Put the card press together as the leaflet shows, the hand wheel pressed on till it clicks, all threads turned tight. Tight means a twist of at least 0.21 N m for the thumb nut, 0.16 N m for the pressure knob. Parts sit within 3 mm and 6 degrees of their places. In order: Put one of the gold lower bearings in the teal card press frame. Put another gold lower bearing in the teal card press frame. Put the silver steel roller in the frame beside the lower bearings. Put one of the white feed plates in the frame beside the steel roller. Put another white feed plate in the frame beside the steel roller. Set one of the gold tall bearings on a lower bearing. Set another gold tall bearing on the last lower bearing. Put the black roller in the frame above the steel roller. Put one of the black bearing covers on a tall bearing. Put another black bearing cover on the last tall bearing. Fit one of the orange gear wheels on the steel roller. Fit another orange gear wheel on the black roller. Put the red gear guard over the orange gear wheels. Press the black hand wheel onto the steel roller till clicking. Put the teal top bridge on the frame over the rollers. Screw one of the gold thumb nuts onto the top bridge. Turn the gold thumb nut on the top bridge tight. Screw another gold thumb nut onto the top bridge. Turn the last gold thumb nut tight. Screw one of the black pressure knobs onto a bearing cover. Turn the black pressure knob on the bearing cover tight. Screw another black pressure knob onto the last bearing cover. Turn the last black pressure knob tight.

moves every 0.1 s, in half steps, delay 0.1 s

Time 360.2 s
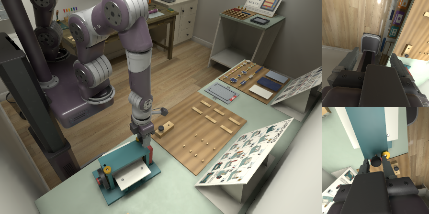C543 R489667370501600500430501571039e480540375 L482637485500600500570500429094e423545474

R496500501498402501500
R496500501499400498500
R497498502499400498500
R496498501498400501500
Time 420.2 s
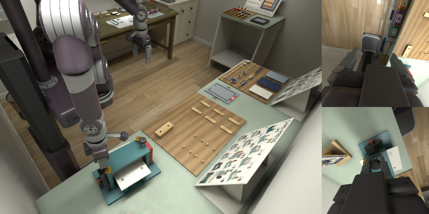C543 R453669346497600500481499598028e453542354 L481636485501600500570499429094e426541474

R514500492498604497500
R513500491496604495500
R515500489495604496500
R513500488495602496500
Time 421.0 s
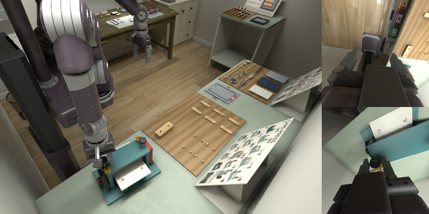C543 R455669345498600501595501532039e454542354 L482637485500600500570500429094e426541474

R500498500497460500500
R496496505500418500500
R496496505500400500500
R500498503500400500500
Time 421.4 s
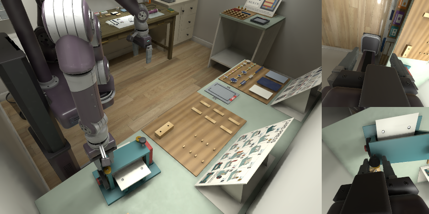C543 R455669345499600500559501581039e453542354 L482637485500600500570500429094e425541474

R501500502501400502500
R500500500501398502500
R497500502500400500500
R498498504500400500500
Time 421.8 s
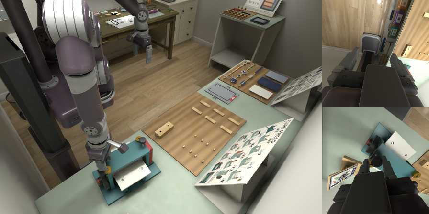C543 R455669345499600500494500600040e454542354 L482637485500600500570500429094e426541474

R497498502500402500500
R497498502500400500500
R497498500500398500500
R497500500501400502500
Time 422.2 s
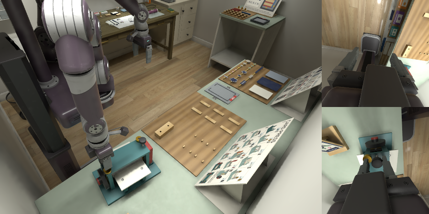C543 R455669345499600500426499567040e453542354 L482637485500600500570500429094e426541474

R497500500501400502500
R499498498500400500500
R500498500500398500500
R498498501500400500500
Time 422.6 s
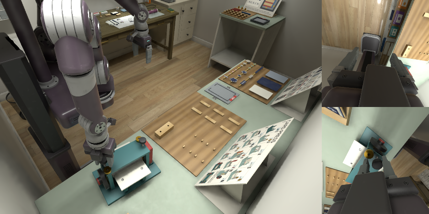C543 R455669345499600500401499484039e454542353 L482637485500600500570500429094e426541474

R498500501500402500500
R498500501500400500500
R497498502500398500500
R495498504500400500500
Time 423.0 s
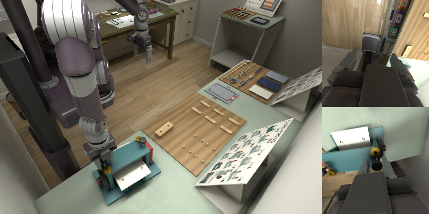C543 R455669345499600500433499425039e454542353 L482637485500600500570500429094e426541474

R497498502501400502500
R497500502501400502500
R498502501502400499500
R497500502502400499500e499500496
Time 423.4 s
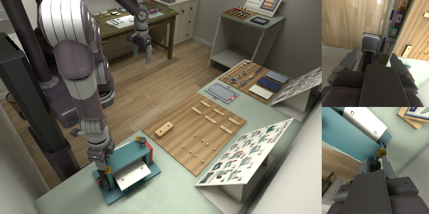C543 R455669345499600500506501400039e455541349 L482637485500600500570500429094e426541474

R497498502500402500500
R498498504500398500500
R500498503500398500500e503500498
R498500501500406500500
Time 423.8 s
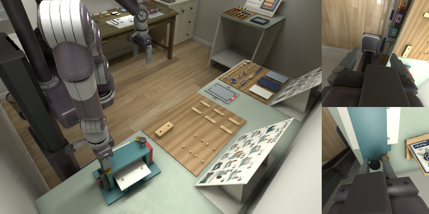C543 R455669345499600500580501440039e455541348 L482637485500600500570500429094e425541474

R498500501500442500500
hold
R498498501
hold
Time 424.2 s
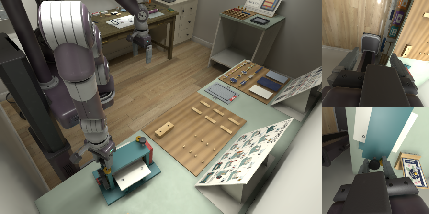C543 R455669345498600500589501454039e455541347 L482637485500600500570500429094e425541474

R498498501500500500461
hold
R498498501500508500500
R502498496499544498500
R502498496497584500500
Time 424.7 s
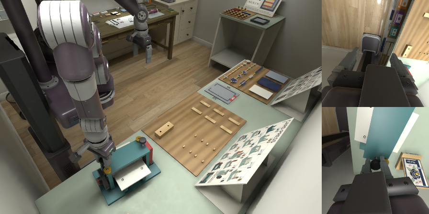C543 R455669346498600501581502442028e455541348 L482636485500600500570500429094e425541474

R502498496497602500500
R502498496497606500500
R502498496497606500500
R500498497497604500500
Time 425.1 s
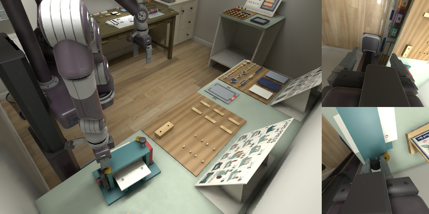C543 R455669345499600501526501403028e454542351 L482637485500600500570500429094e425541474

R502498499496606501500
R502498499497606502500
R503498498497604500500
R504498499497602500500
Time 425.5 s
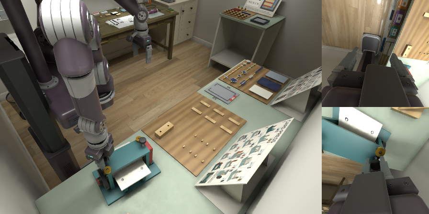C543 R454669345499600501440500420028e454542352 L482636485501600500570500429094e425541474

R504498499497604500500
R506498501498604501500
R507498500498606501500
R507498500498604501500
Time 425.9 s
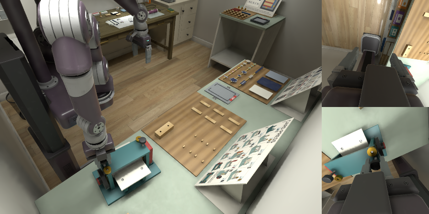C543 R454669345499600501401499488028e453542353 L481636485501600500570500429094e425541474

R509498499498604501500
R509498499498598501500
R512498499498568501500
R512496499500538500500
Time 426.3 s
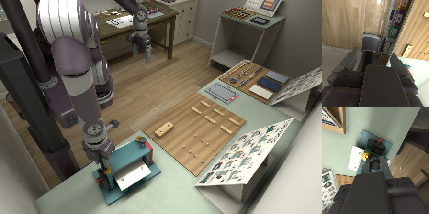C543 R453669345498600500415499552028e453542354 L481636485501600500570499429094e425541474

R512496499499524498500
R512496499499520498500
R513496498499518498500
R513496498500522497500
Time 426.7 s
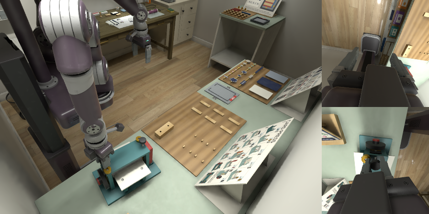C543 R453669345498600500423498564028e453542354 L481636485501600500570499429094e425541474

R513496498500538497500
R513496498499552498500
R514496495499558498500
R514496495498558497500
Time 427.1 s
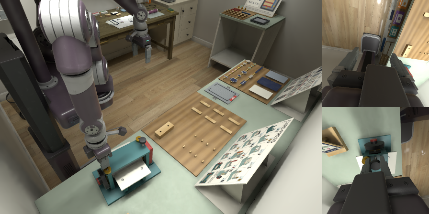C543 R453669346497600500452498588028e453542354 L481636485501600500570499429094e425541474

R514496495498560497500
R515496494498556497500
R515496494498542497500
R514496492498528497500
